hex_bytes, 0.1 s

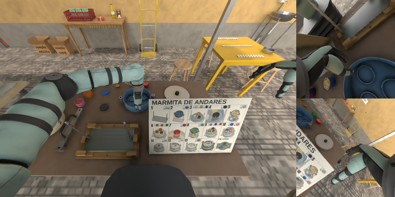R 407 237 254, 0 100 -1, -17 1 99, 81, tips 13 -10 103, 18 89 104, 3 90 105. L -64 485 350, -5 96 29, -15 -29 95, 28, tips 13 -18 105, 18 -59 106, 4 -59 105. Base. Head 0 43. Camera 574, 0 78 63, 100 0 0

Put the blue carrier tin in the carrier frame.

8008008008008008000008008008008008008008008008008037F980E800800800B6F8007DD800800800800800800800800800800800800
